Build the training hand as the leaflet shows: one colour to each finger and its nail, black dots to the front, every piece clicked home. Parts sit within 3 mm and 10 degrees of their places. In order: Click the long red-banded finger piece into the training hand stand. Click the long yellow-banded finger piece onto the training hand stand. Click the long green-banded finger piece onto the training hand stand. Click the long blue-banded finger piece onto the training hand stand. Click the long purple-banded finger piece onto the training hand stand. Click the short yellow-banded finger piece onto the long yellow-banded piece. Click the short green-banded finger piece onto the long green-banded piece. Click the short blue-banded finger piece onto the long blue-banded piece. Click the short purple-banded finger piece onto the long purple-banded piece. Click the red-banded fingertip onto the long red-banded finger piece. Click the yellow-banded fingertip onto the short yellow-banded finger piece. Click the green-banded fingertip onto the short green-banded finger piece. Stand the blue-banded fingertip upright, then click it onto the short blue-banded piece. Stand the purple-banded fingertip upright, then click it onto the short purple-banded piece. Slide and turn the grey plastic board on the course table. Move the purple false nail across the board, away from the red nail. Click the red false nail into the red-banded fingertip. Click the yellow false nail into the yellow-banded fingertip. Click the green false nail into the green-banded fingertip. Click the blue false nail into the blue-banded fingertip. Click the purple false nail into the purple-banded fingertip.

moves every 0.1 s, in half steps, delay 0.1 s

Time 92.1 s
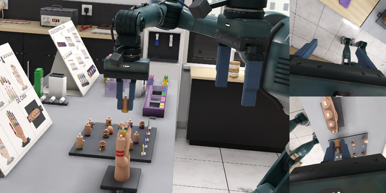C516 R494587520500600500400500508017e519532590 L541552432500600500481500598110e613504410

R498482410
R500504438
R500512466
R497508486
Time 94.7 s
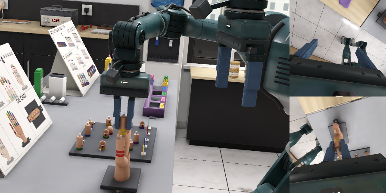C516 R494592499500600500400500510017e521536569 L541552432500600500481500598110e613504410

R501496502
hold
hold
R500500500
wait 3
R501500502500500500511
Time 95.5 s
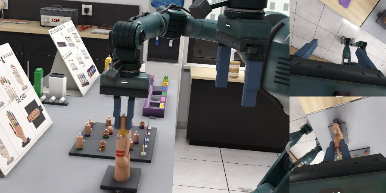C516 R494592499500600500400500510017e521536569 L541552432500600500481500598110e613504410

hold
R500500500
hold
R500488500
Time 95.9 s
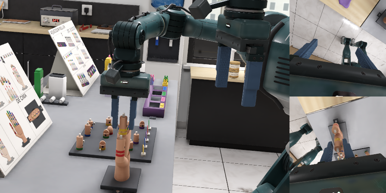C516 R494592499500600500400500510028e521536569 L541552432500600500481500598110e613504410

R500462500
R494440510
R482440530
R465458553
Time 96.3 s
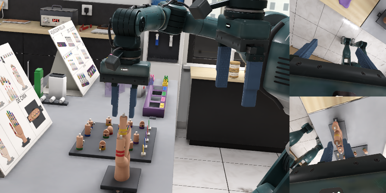C516 R493584500500600500400500510028e521533570 L541552431500600501481500598110e613504410

R451494577e492494552
R441524592
R440542595
R442550594
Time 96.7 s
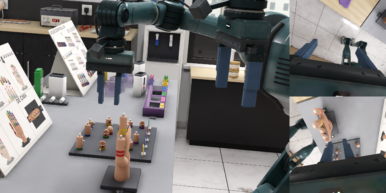C516 R480585520500600500400500510028e519534584 L541552432500600501481500598110e613504410

R444556590
R444562590e498528547
R448568583500498500500
R452570574
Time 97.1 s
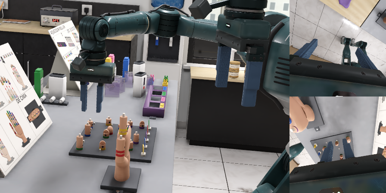C516 R469596536500600500400500510028e518539592 L541552432500600500481500598110e613504410

R461572562
R472566545
R486556524
R494540510
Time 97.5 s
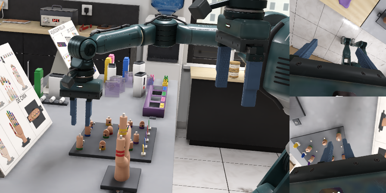C516 R462611548500600500400500509028e518547597 L541552432500600500481500598110e613504410

hold
R498504501
hold
hold
R501516497500498500500
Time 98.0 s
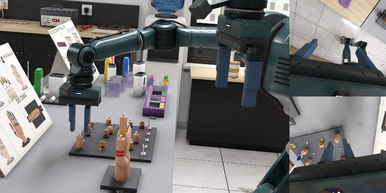C516 R461614549500600500400500509028e518550597 L541552432500600500481500598110e613504410

R503532496500496500500
R502542499500496500500e497514490
R500542500
R500538500
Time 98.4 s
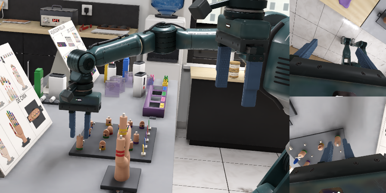C516 R461620548500600500400500507028e518552596 L541552432500600500481500598110e613504410

R500532500
R500516500
hold
hold
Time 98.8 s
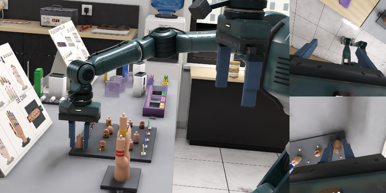C516 R461626548500600500400500507028e519555595 L541552432500600500481500598110e613504410

R500500500
R500500500500500500472
hold
hold
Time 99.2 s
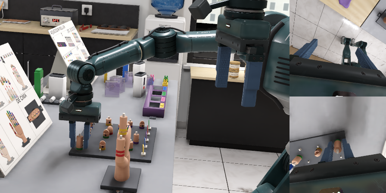C516 R461626548500600500400500507022e519555595 L541552432500600500481500598110e613504410

hold
R500496500
R500472500
R503444496
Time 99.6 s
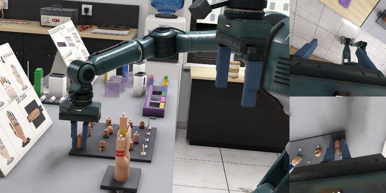C516 R462625548500600500400500507018e519555595 L541552432500600500481500598110e613504410

R516422475
R533412452
R547410436e498450488
R554414427501502497500e497450474
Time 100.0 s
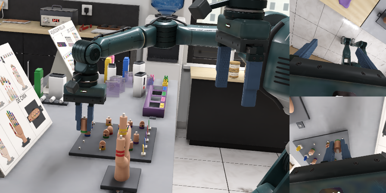C516 R466609542499600500400499507018e518548596 L541552432500600500481500598110e613504410

R559420420e500456466
R559426417500502500500e501458461
R562428413
R562430413500502500500
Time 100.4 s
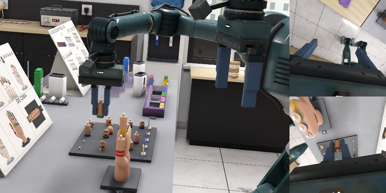C516 R479592525499600500400499508018e518538590 L541552432500600500481500598110e613504410

R559444420
R553458425
R542484443e507484459
R527504462
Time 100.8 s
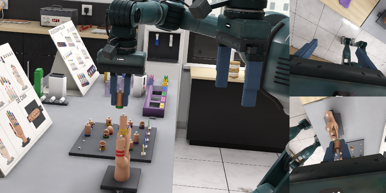C516 R492581508500600500400500509018e520532579 L541552432500600500481500598110e613504410

R514510483
hold
hold
hold
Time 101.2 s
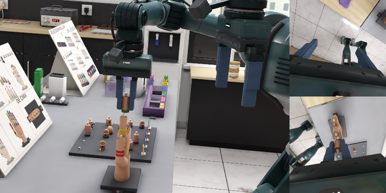C516 R494582505500600500400500509018e520531575 L541552432500600500481500598110e613504410

R499512498500502500500
R497522499
R497526499
R500524500500502500500
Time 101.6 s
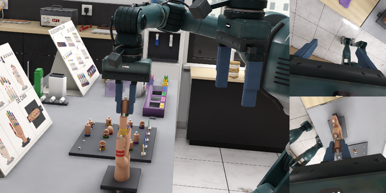C516 R494585505500600500400500510018e520532575 L541552432500600500481500598110e613504410

R500520500
R500516500
R500512500
R501512502
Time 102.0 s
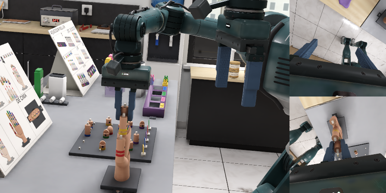C516 R494590504500600500401500511018e520535575 L541552432500600500481500598110e613504410

R500512500
R500518500
R498514501
R498516501
